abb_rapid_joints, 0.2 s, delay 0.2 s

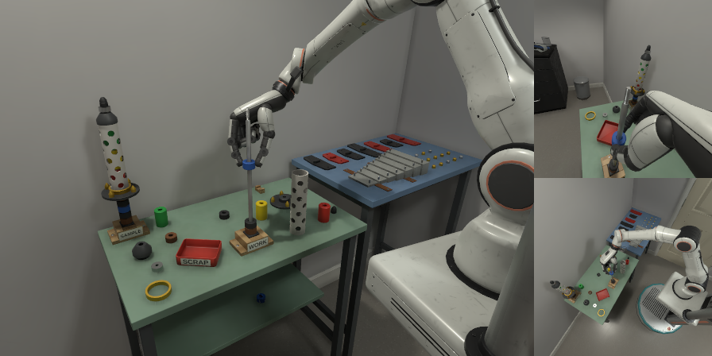R joints -9 31 92 30 73 -90, 582 275 986, -39 21 -90, 48 88 -1, 15, tips 23 40 177, 22 90 178, 10 64 89, -15 61 80, -31 59 72. Torso joints 526. Base. Camera -230 553 1330, 84 -34 -42, -38 -93 0
MoveAbsJ [-9.4,30.6,91.9,30.5,73.3,-90.1], vmax, fine, tool0;
g_MoveTo 15.2;
Set_thumb [22.5,40.5,176.8];
Set_index [21.9,89.8,178.2];
Set_middle [9.6,64.1,89.0];
Set_ring [-14.6,60.7,79.7];
Set_little [-31.2,59.5,72.5];
Set_torso [525.6];
Set_base [0.0,0.0,0.0];

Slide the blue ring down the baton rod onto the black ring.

MoveAbsJ [-9.3,40.3,94.2,39.5,64.6,-99.0], vmax, fine, tool0;
g_MoveTo 0.4;
Set_thumb [24.3,55.6,173.3];
Set_index [23.9,75.7,174.2];
Set_middle [9.6,64.3,89.2];
Set_ring [-14.9,61.2,79.2];
Set_little [-30.4,59.0,72.9];
Set_base [-0.1,0.0,0.0];
